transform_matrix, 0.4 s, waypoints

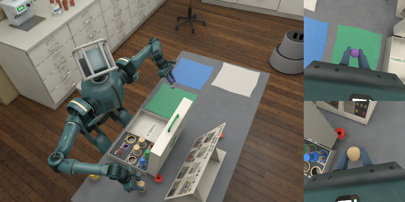R 548 -334 79, 38 33 -86, 64 -77 -1, 35. L 337 330 166, 50 3 -86, 5 -100 -1, 23. Base. Camera 991 -715 1343, -42 52 -74, 82 56 -8
right matrix: 0.665 0.643 0.380 0.548 0.552 -0.766 0.330 -0.334 0.503 -0.010 -0.864 0.079; gripper: 0.035
left matrix: 0.862 0.053 0.505 0.337 0.043 -0.999 0.032 0.330 0.506 -0.006 -0.863 0.166; gripper: 0.023
base: 0.000 0.000 0.000

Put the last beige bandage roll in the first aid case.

right matrix: 0.623 0.696 0.357 0.520 0.598 -0.718 0.357 -0.322 0.505 -0.008 -0.863 0.127; gripper: 0.000
left gripper: 0.018
